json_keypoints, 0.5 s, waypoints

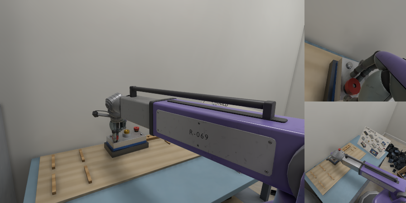R 735 263 105, -1 -1 -100, 99 -14 -1, 36, tips 15 22 122, 24 73 123, 6 73 123, -8 31 78, -18 32 69. Base. Camera -63 308 473, 94 -27 -23, -27 -96 4
{"arm": {"points": [736.6, 263.6, 224.5, 707.1, 266.5, 104.9, 762.8, 258.6, 104.2], "thumb": [14.9, 21.7, 122.1], "index": [24.0, 73.0, 122.9], "middle": [5.9, 72.8, 122.8], "ring": [-8.4, 30.9, 77.6], "little": [-17.9, 31.8, 69.1]}, "base": [0.0, 0.0, 0.000]}

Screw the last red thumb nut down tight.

{"arm": {"points": [734.9, 261.9, 224.8, 718.3, 238.8, 104.9, 751.2, 284.1, 104.7], "thumb": [14.9, 21.5, 122.1], "index": [24.0, 72.8, 123.0], "middle": [5.9, 72.7, 122.9], "ring": [-8.3, 30.9, 77.2], "little": [-17.9, 32.7, 71.0]}, "base": [-0.1, 0.0, 0.000]}
